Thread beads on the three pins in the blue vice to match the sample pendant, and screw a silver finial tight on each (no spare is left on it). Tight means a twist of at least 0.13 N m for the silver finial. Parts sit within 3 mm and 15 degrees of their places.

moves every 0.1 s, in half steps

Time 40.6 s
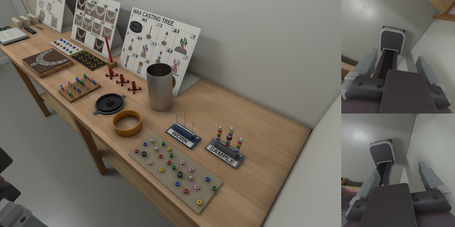C545 R453569268500600500593500464094e415462236 L400579307501600500593500464094e356473283

R497498500 L497498500
B504500500
B513500500
L499500501 B526500500
B538500499
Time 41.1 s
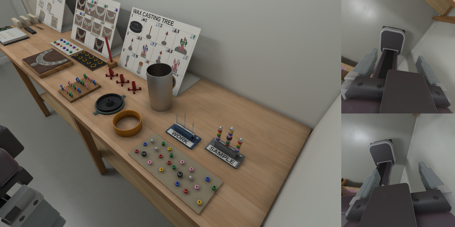C545 R454568272500600501593501464094e417462242 L401578311501600501593500464094e358473288

B548500499
R502502510 B554500499
B559500499
B559500500
B557500500
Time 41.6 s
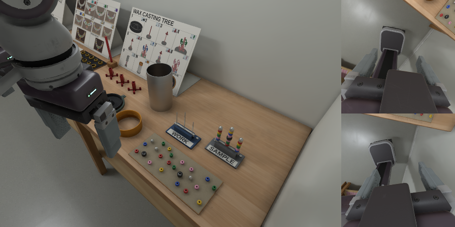C545 R466569304500600500593501464094e428462269 L414579343500600500593500464094e368473316

B551500499
B543500499
B533500500
B520500500
hold
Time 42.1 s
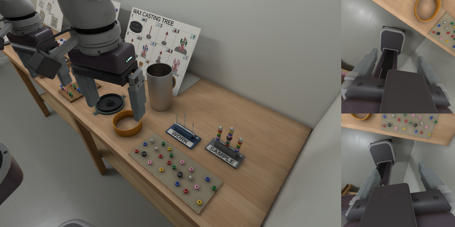C545 R473569322499600500593501464094e435462288 L421579361500600500593500464094e376473335

hold
hold
hold
hold
hold
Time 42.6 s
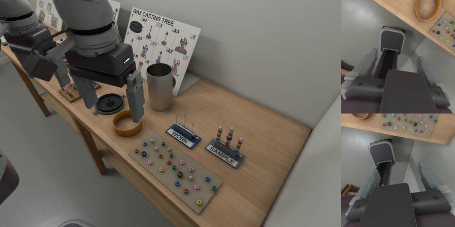C545 R473569321499600500593501464094e436462289 L420579359501600500593500464094e376473336

hold
hold
L496498496
hold
R500498503
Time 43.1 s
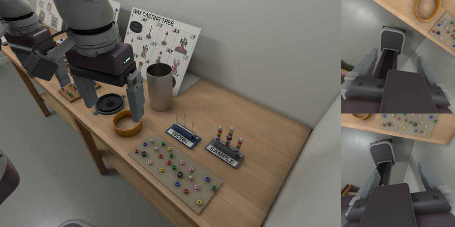C545 R473569320500600500593501464094e436462289 L420579359501600500593500464094e376473336

R509500514500504500500
R519502526499510499500
R534512546499516499500
R547524561501522499500
R550542566501524499500
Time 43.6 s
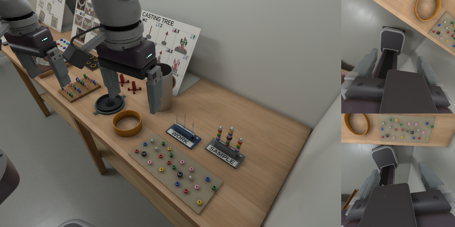C545 R482573332500600500587500451094e444465297 L420579359501600500593500464094e376473336

R547558561501524499500
R540568551501526499500
R530570539503524497500
R518554525503516497500
R507532512503510497500
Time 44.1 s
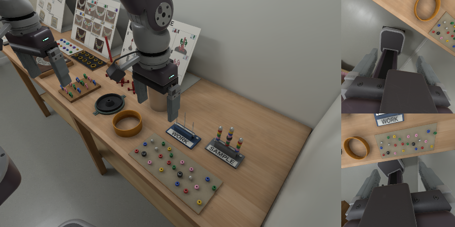C545 R491590344500600499576500435094e459477313 L421579360501600500593500464094e376473335

R502514504
hold
hold
hold
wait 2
R494496497
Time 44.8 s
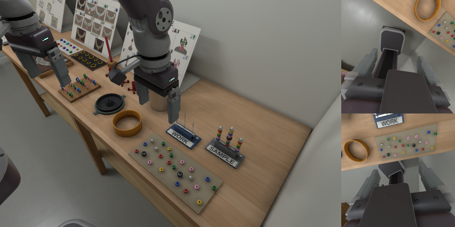C545 R491591344501600500575500434094e460479314 L420579360500600500593500464094e376473336

hold
R496496499
hold
hold
R496500499500500500481
R489510506
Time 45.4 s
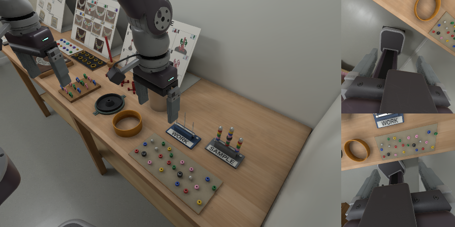C545 R491591344501600500575500434082e460478314 L420579360500600500593500464094e376473336

R479522516500502500460
R466544531500502500464
R456566541501502501475
R455578543501502501500
R457588537501504499500
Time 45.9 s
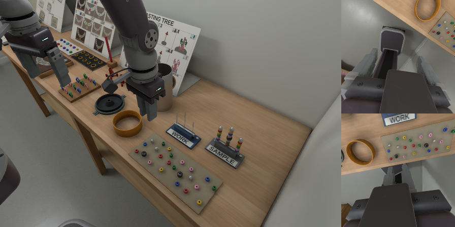C545 R482606353500600499574500432020e461488325 L420579360501600500593500464094e376473336

R464592529501504499500
R472596524
R479598516503502500500
R485592510503502500500
R490572505503502500500
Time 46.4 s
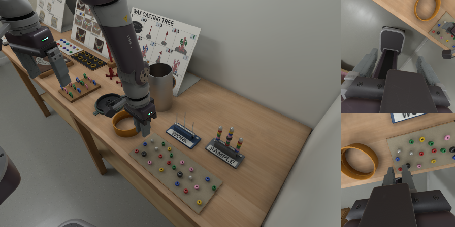C545 R476630358500600499572499430020e463510339 L420579360501600500593500464094e376473335

R496546502
R497520500
hold
hold
hold
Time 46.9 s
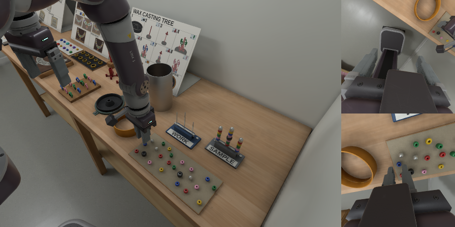C545 R475639359500600500571500430020e464515341 L420579359501600500593500464094e376473335

R500512497
R501526496
R501530496
R500528497
R499518499
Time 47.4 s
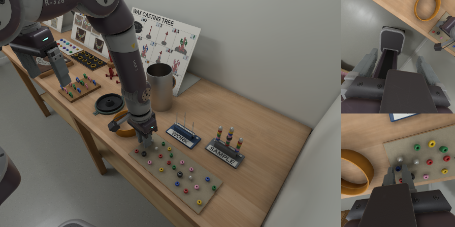C545 R476646358500600500571500430020e466521342 L420579360501600500593500464094e376473335

R497510500
hold
hold
R499498499
R499498499500500500490
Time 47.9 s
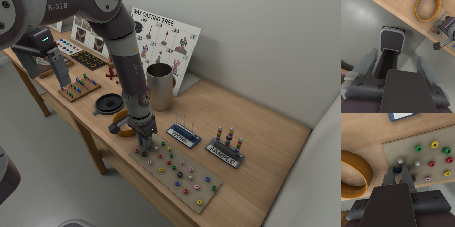C545 R476647359500600500571500430020e466523342 L420579360501600500593500464094e376473335

hold
hold
hold
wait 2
R497484500
R500466500
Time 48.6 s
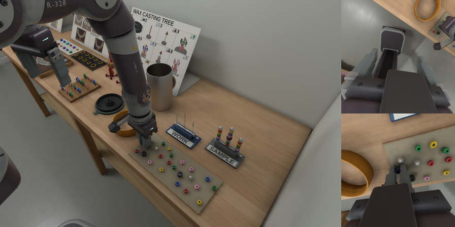C545 R476646359500600500571500430013e466522342 L420579360500600500593500464094e376473335

R509442503
R519424506500498500500
R536420517500496500500
R553426528497496500500
R568438539497496500500
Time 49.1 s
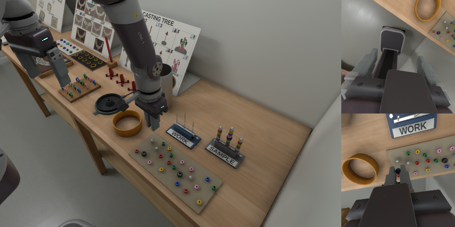C545 R486626364500600500573500432013e466508337 L420579359501600500593500464094e376473335

R574454544500496500500
R574470550501496499500
R567480552
R548490542
R528498529
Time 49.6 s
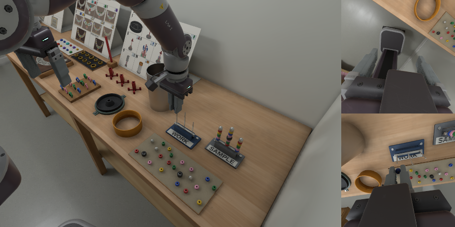C545 R503620376500600500575500434013e472512337 L421579360501600500593500464094e376473335

R510500512
R500498503
hold
hold
R496506499
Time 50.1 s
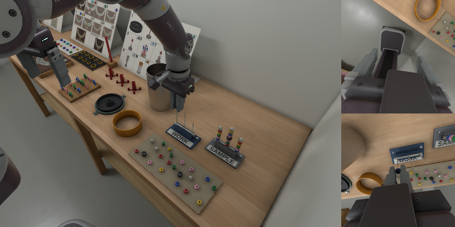C545 R504620377500600501575500434013e473514338 L420579360501600500593500464094e376473335

R494514500
R496516502
R497514500
R497514497
R497516497
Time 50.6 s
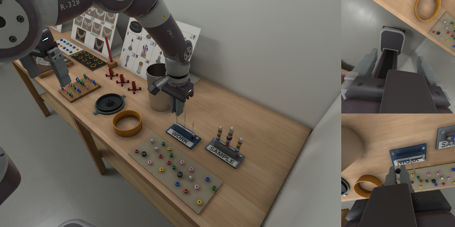C545 R504625377500600500575500434013e473518339 L420579360501600500593500464094e376473335

R499522499
R497530500
R497542500
R499548499
R499538499
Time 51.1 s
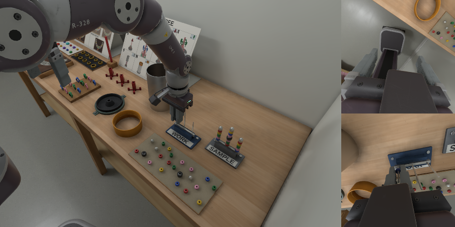C545 R504636377500600500575500434013e474526340 L420579360501600500593500464094e376473335

R497522500500498500510
R497508500500498500506
hold
hold
hold
hold
